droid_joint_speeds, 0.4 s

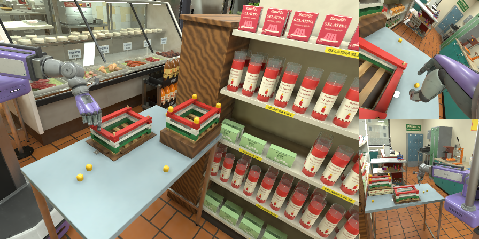R joints -15 89 15 -25 -61 45, 637 102 157, 0 1 -100, 92 -39 0, 25, tips 15 16 122, 16 76 123, 7 37 87, -8 32 79, -18 32 71. Torso joints 705. Base. Camera 1211 -476 656, -29 81 -50, 92 39 9

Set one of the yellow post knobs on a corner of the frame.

[0.31, -0.26, 0.043, 0.00, 0.28, 0.00, 0.81, 0.000, 0.010, -0.002, 0.000, -0.027, -0.002, 0.000, -0.002, -0.005, 0.000, -0.002, -0.006, 0.000, 0.000, 0.000, 0.000, 0.000, 0.000, 0.000]
